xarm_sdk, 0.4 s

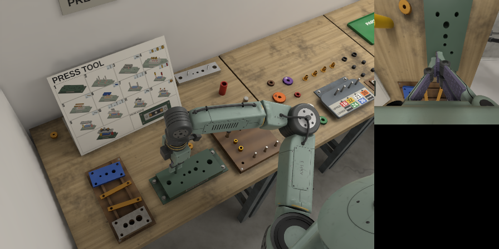R 634 40 940, 0 0 -100, -99 16 0, 0. Base. Camera 250 397 1931, 40 -41 -82, -65 -76 6
arm.set_servo_cartesian([634.4, 39.8, 939.6, -179.8, 0.1, -99.0])
arm.set_gripper_position(0)
base.move(0.0, 0.0, 0.0)

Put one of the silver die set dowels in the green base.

arm.set_servo_cartesian([634.6, 39.2, 923.8, -180.0, 0.0, -99.0])
